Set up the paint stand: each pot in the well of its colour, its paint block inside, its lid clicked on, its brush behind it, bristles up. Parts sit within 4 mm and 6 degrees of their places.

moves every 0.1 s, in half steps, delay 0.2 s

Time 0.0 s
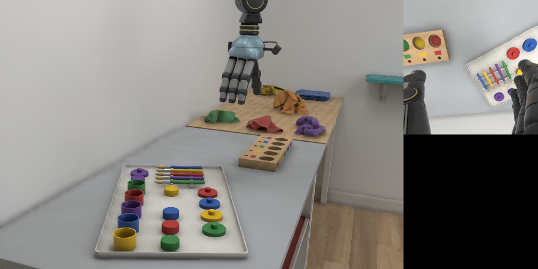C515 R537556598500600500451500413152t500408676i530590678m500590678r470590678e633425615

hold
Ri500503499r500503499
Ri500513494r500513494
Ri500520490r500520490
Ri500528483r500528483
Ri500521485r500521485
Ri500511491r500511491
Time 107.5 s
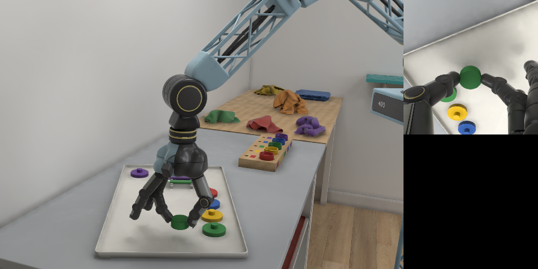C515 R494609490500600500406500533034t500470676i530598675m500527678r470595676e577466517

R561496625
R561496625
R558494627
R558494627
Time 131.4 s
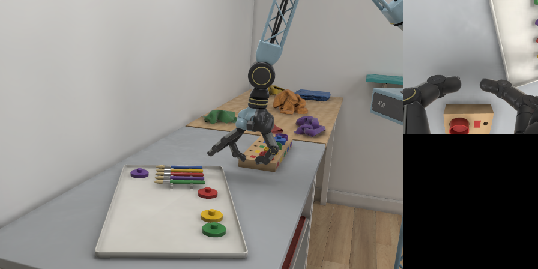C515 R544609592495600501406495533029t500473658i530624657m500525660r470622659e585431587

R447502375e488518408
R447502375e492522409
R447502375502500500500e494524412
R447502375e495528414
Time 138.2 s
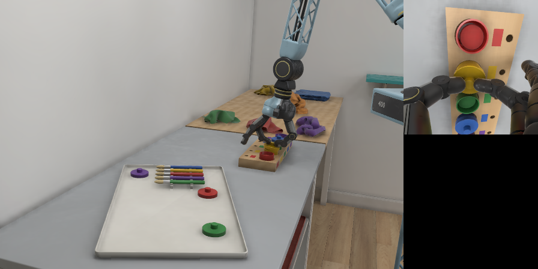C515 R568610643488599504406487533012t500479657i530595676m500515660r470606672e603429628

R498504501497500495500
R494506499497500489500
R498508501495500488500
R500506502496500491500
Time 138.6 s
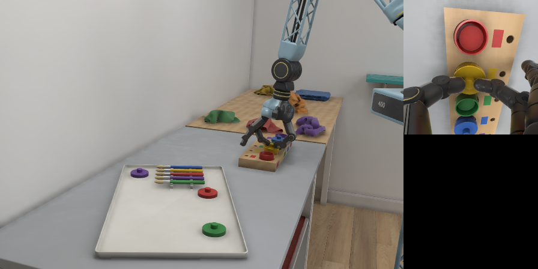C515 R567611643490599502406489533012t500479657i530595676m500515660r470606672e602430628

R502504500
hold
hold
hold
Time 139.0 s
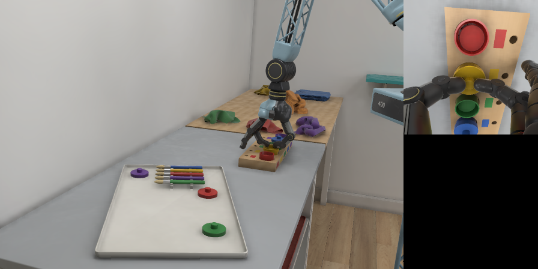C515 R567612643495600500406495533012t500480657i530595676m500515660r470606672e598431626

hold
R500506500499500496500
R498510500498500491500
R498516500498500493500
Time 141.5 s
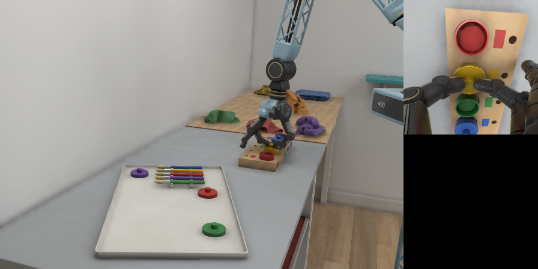C515 R567611643495600500406495533012t500479657i530595676m500515660r470606672e599431626

Rt500501499m500498499r500501500
Rt500499500m500501500r500501500
R500500500
Rt500499500
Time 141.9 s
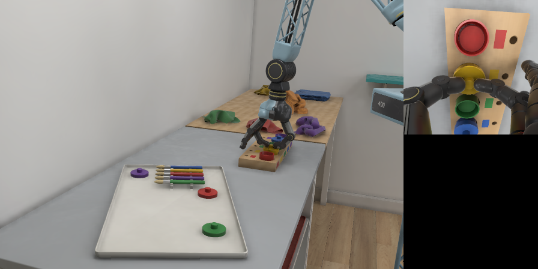C515 R567612643495600500406495533012t500479657i530595676m500515660r470605672e598431627

Rt500498500m500501500
Rt500496500m500503499
Rt500492501i500510495m500509500r500507495
Rt500494501i500517491m500508500
Rt500495501i500517490m500505500r500513490
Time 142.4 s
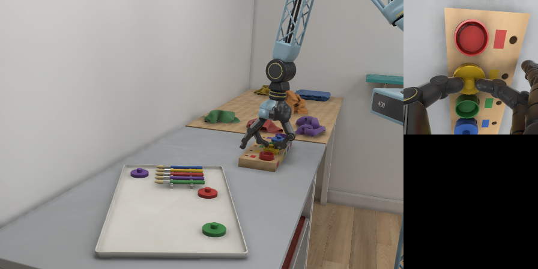C515 R567612643495600500406495533018t500476657i530595676m500518660r470605672e598431627

Ri500516489m500501500r500511492
R499500498t500497501i500513490m500501500
R491490485i500510493
R478482465500498500500i500506495r500505496
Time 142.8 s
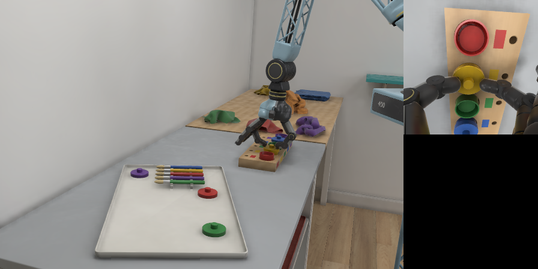C515 R567612643495600500406495533029t500472657i530615664m500524660r470614666e598431627

R459484436500492500500t500500501i500503497r500505495
R440492410502488500500t500502500r500505495
R428498395502484500500t500503500i500503497r500505496
R424502386500480500500i500503497r500503497
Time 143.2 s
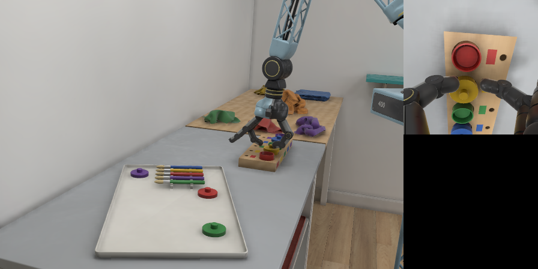C515 R561609634495600500405495530032t500470658i530620661m500525660r470619662e597429620

R426504386500478500500i500503497
R424504386500478500500r500505496
R425504384500480500500i500503497
R425504384500480500500i500503497
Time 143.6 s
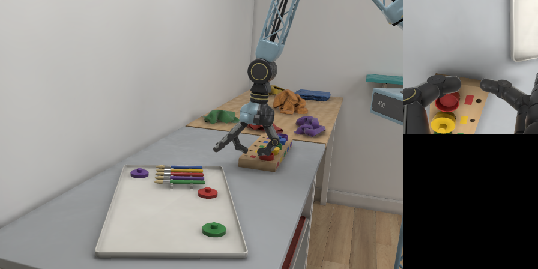C515 R547609613495600500402495518029t500472658i530618662m500525660r470618663e588431602

R424504386500478502500r500505496
R424502386500478502500
R424504386500480502500r500502498
R424504386501480502500i500506495
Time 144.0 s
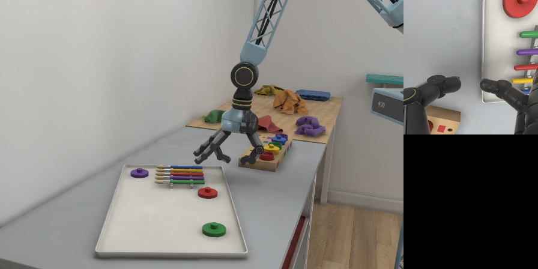C515 R530610586495600499400495501029t500472658i530616665m500525660r470624658e581435584

R430506393500482502500
R441508408500486502500
R458512438i500505496
R475512462500498502500i500505496
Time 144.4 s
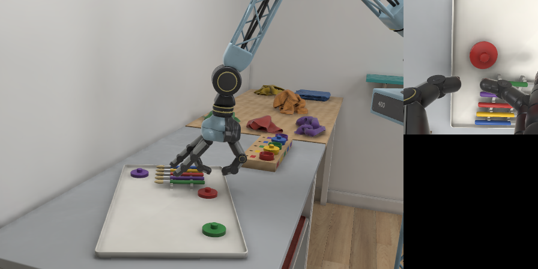C515 R514611563495600499401495487029t500472658i530618663m500525660r470625657e576441568

R489506485i500505496
Ri500504496
hold
hold
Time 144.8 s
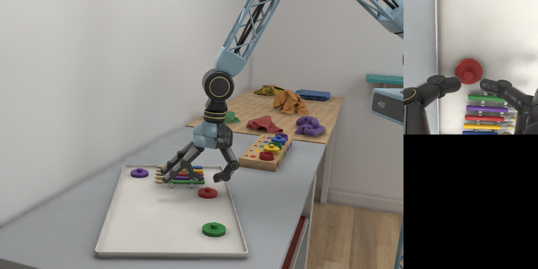C515 R510613556495600499401495485029t500472658i530622659m500525660r470625657e573445562

R500514500
R500526500
R502534500
R502532500t500502500m500499500
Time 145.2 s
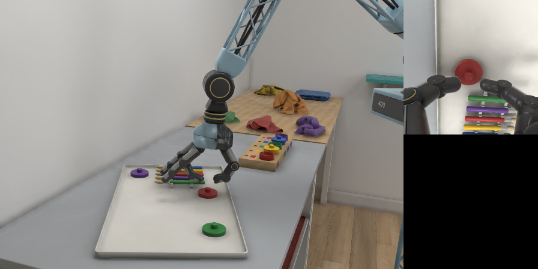C515 R510615555495600499401494485029t500472658i530624657m500525660r470625657e573445562

R502526500t500505500m500495500
R500518500t500509499m500492500
Rt500511499m500489500
R500504502500500500500t500500499i500499501m500499499r500499501
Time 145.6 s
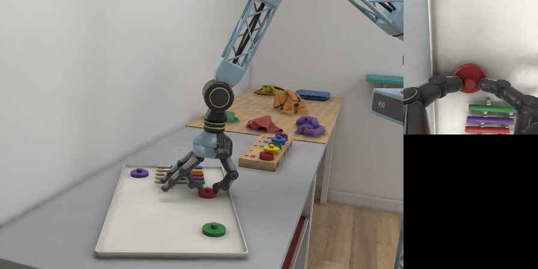C515 R510621555495600499401495485024t500475658i530624657m500522660r470625657e569450562

Rt500500499i500495505m500497498r500495505
Rt500501498i500493506m500495496r500493506
Ri500493506r500492506
Rt500503500i500492506m500494498r500490507
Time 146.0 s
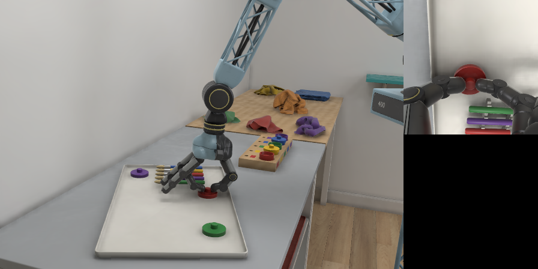C515 R510622556495600499401495485014t500480656i530622659m500517659r470623659e569451562

R500500500t500503500i500492506r500494505
Ri500492506r500498502
Rt500504500i500492505m500494498
Rt500504499i500492505r500499500
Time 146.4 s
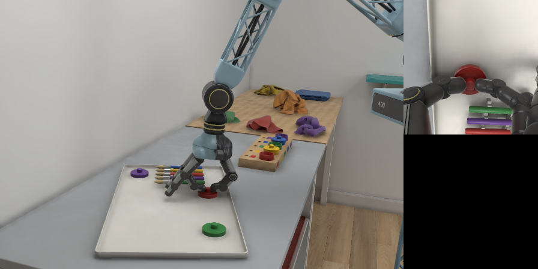C515 R510621556495600499401495485012t500481656i530613667m500516659r470608670e569451562

R500500500
R500496500i500494503m500493497
R502486500
R506472508
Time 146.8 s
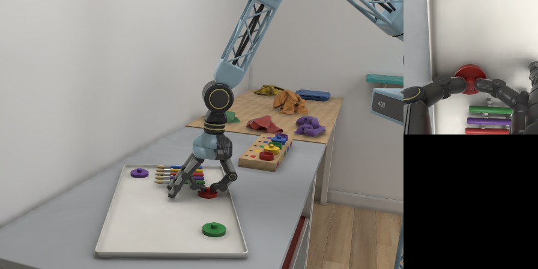C515 R510621556495600499401495485012t500481657i530604672m500516659r470603673e569451562

R515462520t500504498i500496502
R535460550500506500500t500503499i500496502m500495498
R556464578500512500500t500502500i500499500m500497499r500508495
R572472599500518500500i500504498r500510494
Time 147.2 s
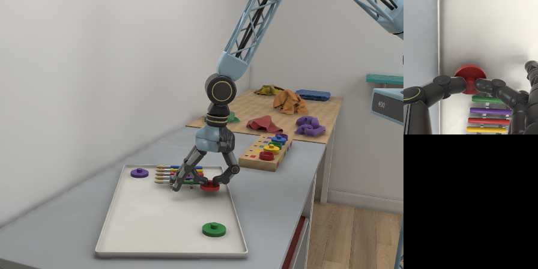C515 R512615559494600499401494486012t500481657i530599675m500516659r470602674e572446564

R577482609500524498500i500507496r500510493
R579488611500526498500i500507496r500507495
R581490612500526498500r500503498
R581488612500524498500i500503498r500499500
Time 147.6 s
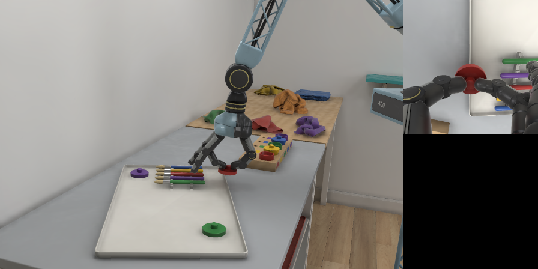C515 R527610579494600500400494500012t500481658i530602673m500516660r470611668e579437575

R581488610500524498500r500500499
R579488609500524500500
R579490609500524500500m500497499r500496502
R575494604500522498500
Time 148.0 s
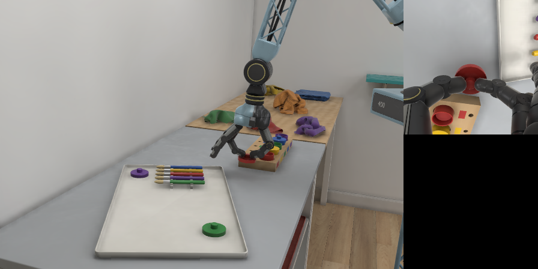C515 R544608603495600501402494518012t500481658i530606670m500516660r470611667e586430590

R567498592500518498500
R547504566500512498500
R531508539
R513508516
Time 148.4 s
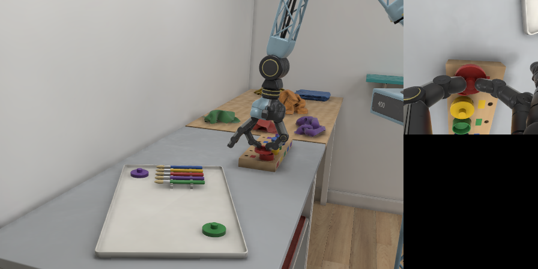C515 R559607623494600501406494532012t500481658i530606670m500517660r470608669e593427606

hold
hold
hold
hold
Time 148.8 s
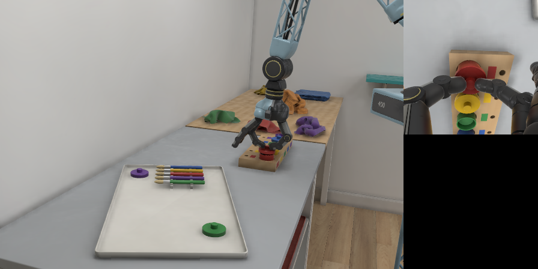C515 R561608627495600501406495533012t500481658i530606670m500517660r470607669e595428611

R504502499504500509500
R507506498506500516500
R507510498505500512500
R502510500503500505500
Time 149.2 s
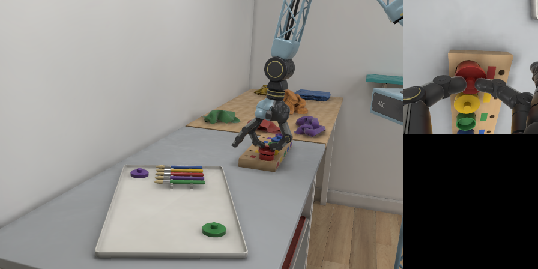C515 R562608626491600503406491533012t500481658i530606670m500517660r470607669e595427611

R498508501
R498504501
R496504501497500495500
R496506501495500488500
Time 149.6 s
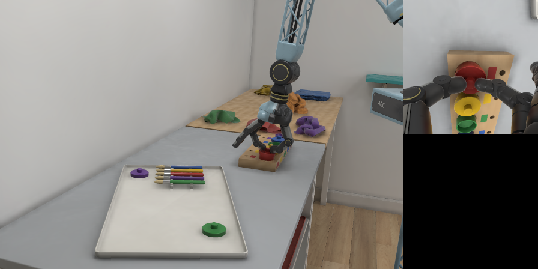C515 R562610627488599505407487533012t500481658i530606670m500517660r470607669e594428613

R498508501495500488500
R500508500496500491500
hold
Rt500502499r500499501
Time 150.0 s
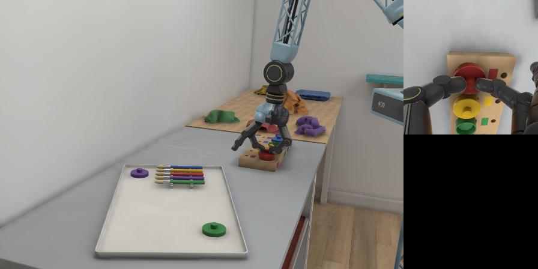C515 R561611627494600502406494533012t500481657i530606670m500517660r470607669e592430613

Rt500503498i500498502m500495498r500497502
Ri500494503r500494504
Rt500504498i500492504m500493497r500492504
R500506500499500496500r500493504
R498508500498500491500i500495503r500495503
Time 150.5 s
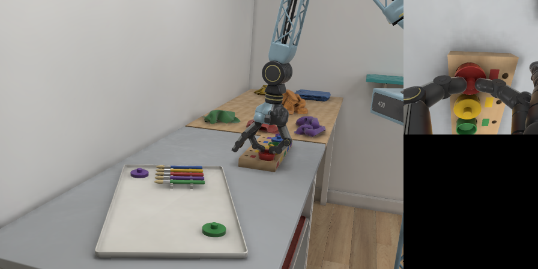C515 R562611627495600502406495533012t500482657i530604672m500517660r470605671e592430612

R498512500498500491500i500496502r500496502
R500518500
R500522502
R500524500
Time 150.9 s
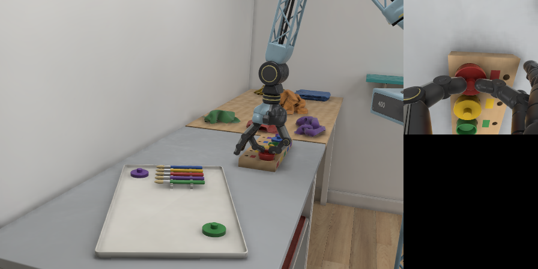C515 R561612627500600501406500533011t500482656i530597675m500516659r470597675e590432611

R500522502
hold
hold
R500512500500500502500
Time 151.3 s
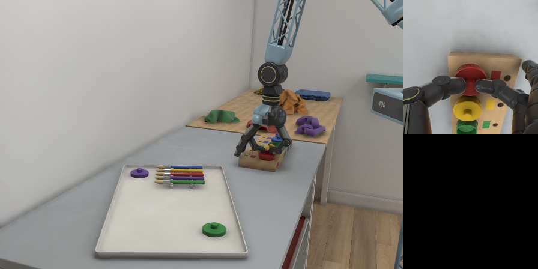C515 R561613627500600501406500533012t500481655i530595676m500516657r470595676e589432611

R500502500
R502494500500500506500
R502490500504500509500
R502490500i500499500m500493497r500499500
Rt500503499m500494497
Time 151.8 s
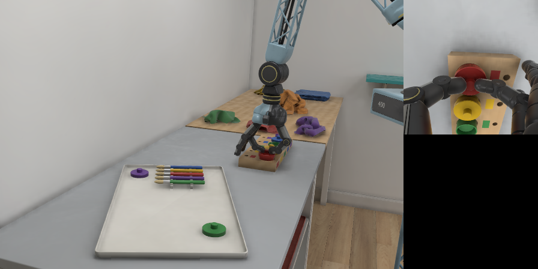C515 R561612626498600501406498533012t500481656i530595676m500516659r470595676e591431612

Rt500501500i500503499m500496498r500503498
Ri500508497r500508496
Ri500509496r500509496
Rt500502499i500507496r500508496
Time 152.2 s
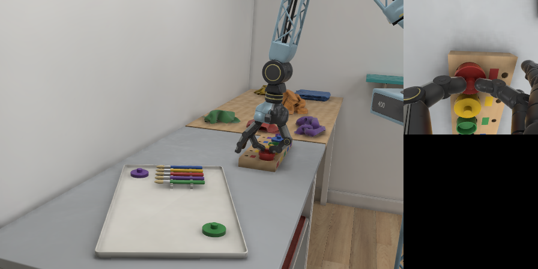C515 R562611627495600502406495533012t500481657i530595676m500516660r470595676e592430611

hold
Ri500503498r500503498
hold
R500504500
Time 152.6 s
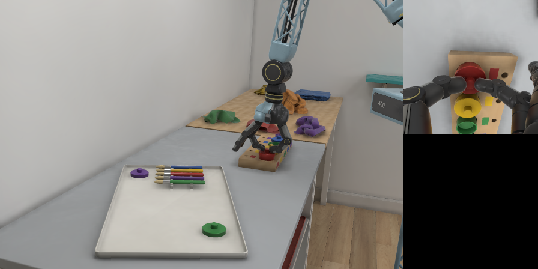C515 R562611627495600502406495533012t500481657i530604671m500516660r470605671e592430611

R500508500m500497499
Rt500501500m500499500
Rt500499500i500499500m500501500
R500500500
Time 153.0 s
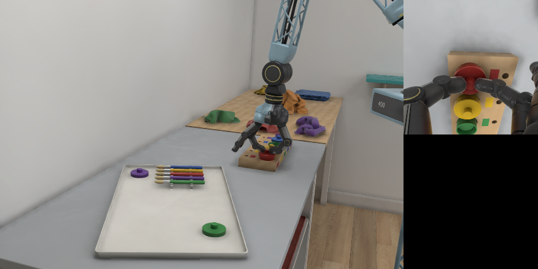C515 R562612627496600502406495533012t500481657i530606670m500516660r470606670e591431612

Rt500498500
Ri500501500m500501500
Rt500496500m500503500
Rt500493501i500507496m500507500r500506497
Rt500492501i500512492m500506500r500512492
R500500500i500513491r500513491
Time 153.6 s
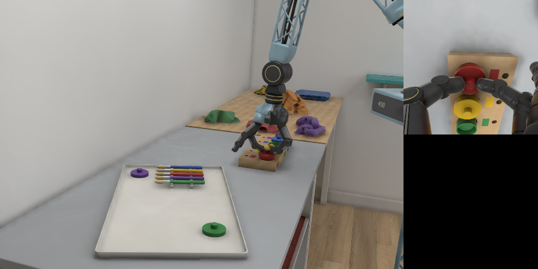C515 R562612627495600502406495533018t500478657i530606670m500519660r470607670e591431612

Rt500495501i500511492m500501500r500510492
R499500498t500496501i500508494r500507494
R495492486i500505496m500501500r500504496
R489484470
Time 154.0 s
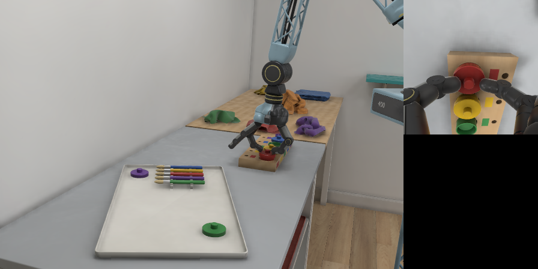C515 R561611627495600502406495533029t500472657i530621660m500524660r470621660e591430612

R478482441t500501500r500502499
R468488415t500503500i500501499
R459496394
R457500386e477504420
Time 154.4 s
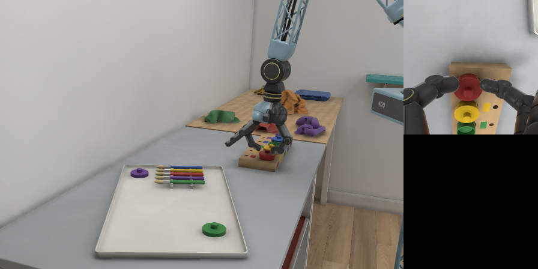C515 R558609618495600502406495533032t500470658i530623658m500525660r470625657e591428606

R456502383e479506420
R457504386e481510413
R456504381e485512405
R455502379e489512404
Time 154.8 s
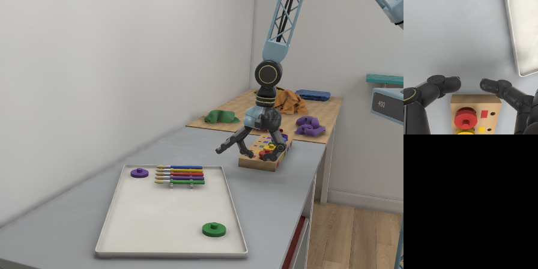C515 R549609594496600502406495534029t500472658i530623658m500525660r470625657e587429588

R455502379e493514405
R455504379e495518408
R455504379e498520411
R453502378e500520411
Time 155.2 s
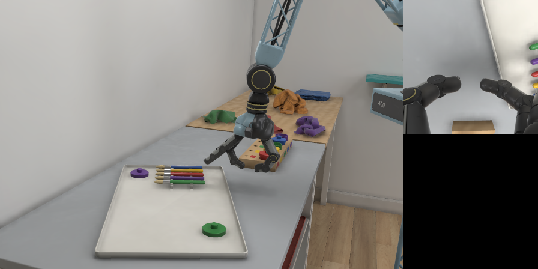C515 R541609572496600502406495534029t500472658i530623658m500525660r470625657e585432567

R453502378e502524414
R455504379e503526416
R455504379498500501500e506530421
R455502379e505532423
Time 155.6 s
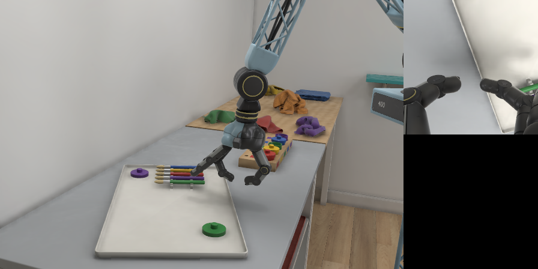C515 R530610544496600503406495534029t500472658i530623658m500525660r470625657e584436548

R455502379e504534427
R455504379e503538431
R459506388
R463506404500498502500
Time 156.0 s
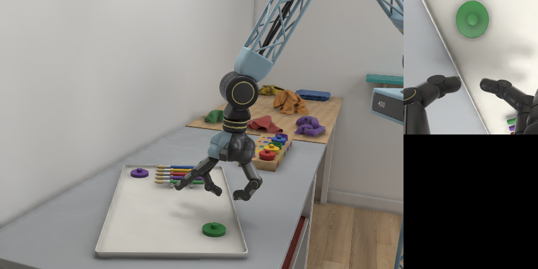C515 R521611518496600502406496534029t500473658i530623658m500525660r470625657e585443531

R474508431
R486512459
R492508482
hold
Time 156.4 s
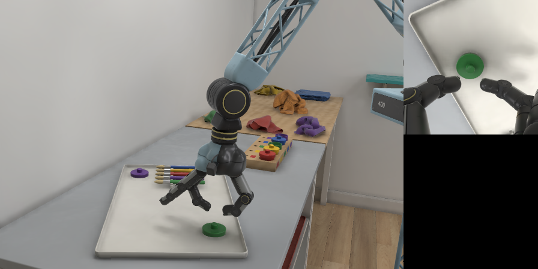C515 R514613500496600502406495533029t500473658i530623658m500525660r470625657e586452519

hold
hold
R500512502
R500526502
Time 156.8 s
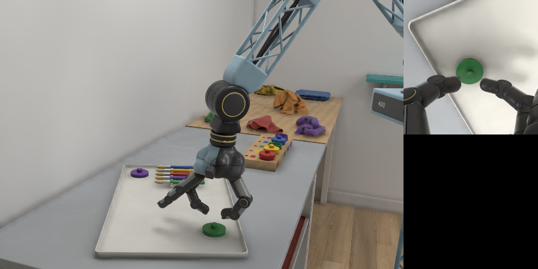C515 R513613498495600502406495533029t500473658i530623658m500525660r470625657e585453518

R500534500
R500530500t500501500m500498500
R500524502t500505500m500495500
R500518502t500508500m500491500
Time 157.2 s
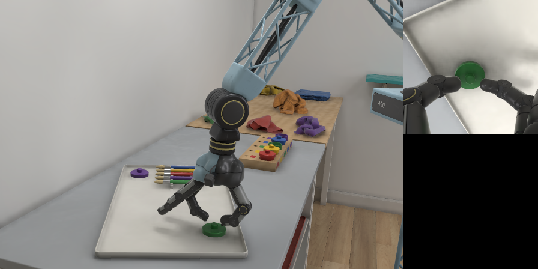C515 R513618498495600502406495533029t500473658i530623658m500525660r470625657e583456518

Rt500511500m500490500
Rt500509500m500495500
R500504502t500497500m500499499
Rt500496499i500499500m500496497r500497502
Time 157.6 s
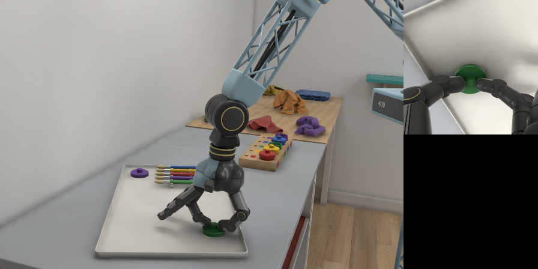C515 R513621498495600502406495533015t500479658i530623658m500518661r470625657e582458517

Rt500498498i500495504m500493496r500493506
Ri500492506r500493506
Rt500503499i500493505m500493497r500492506
Rt500504499i500495503m500494498r500492506
